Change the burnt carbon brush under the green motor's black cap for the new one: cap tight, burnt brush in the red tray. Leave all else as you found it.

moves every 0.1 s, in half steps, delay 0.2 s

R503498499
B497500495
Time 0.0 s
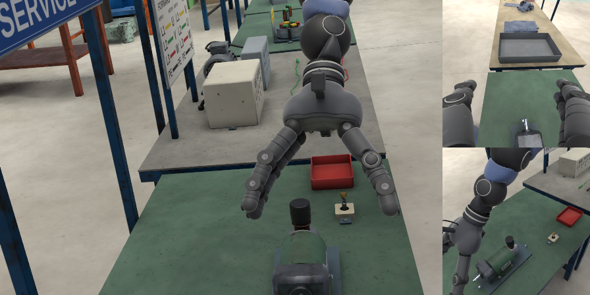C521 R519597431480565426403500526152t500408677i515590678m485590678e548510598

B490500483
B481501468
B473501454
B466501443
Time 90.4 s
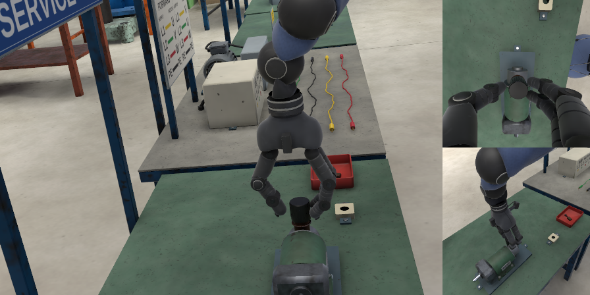C521 R516630495501600500600499492041t500468676i515531678m485532678e592502565

R503498495500396500500
R500496496500396500500
R502496497498398499500
R504496497497398501500e516472463
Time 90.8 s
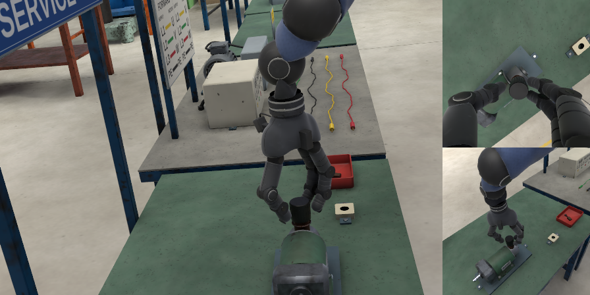C521 R516631494500600501576499565041t500468676i515531678m485532678e595494558

R506498497499398502500
R506496497500398500500
R504496497500398500500
R503498499498400499500
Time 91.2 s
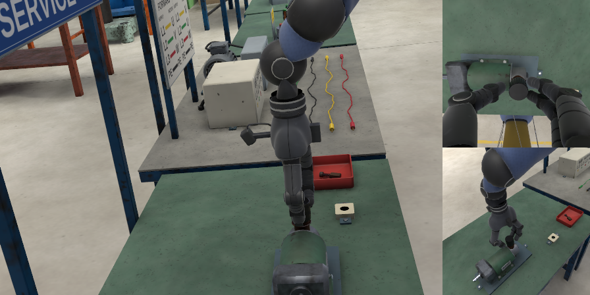C521 R517631494500600500506500600041t500468676i515531678m485532678e600487549

R503496499498404499500e504494484
R504498500500406500500e497504501
R504498500500408500500e495506504
R503498499498412499500e495506502
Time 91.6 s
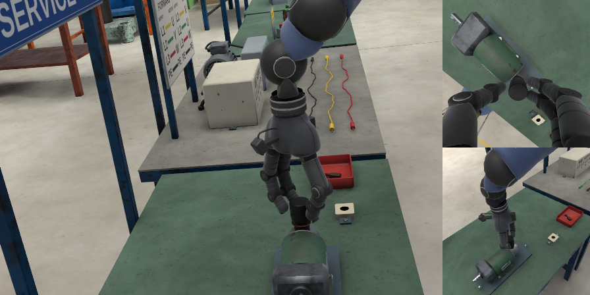C521 R517630494500600500436500577041t500468676i515531678m485532678e603482542

R503498499500426500500e495506502
R503498499500448500500
R502496497500474500500e496506500
R502496497
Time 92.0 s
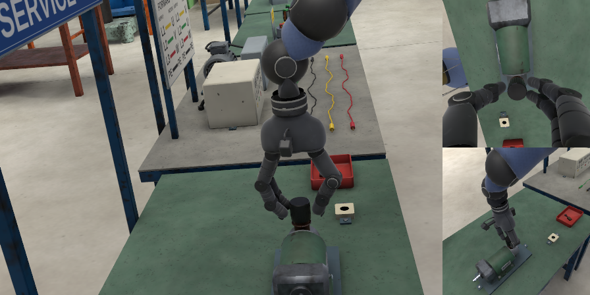C521 R518631494500600500403500526041t500468676i515531678m485532678e603482542

hold
hold
R501498498500500500500t500504500i500496500m500495500
hold
Rt500504500i500496500m500495500
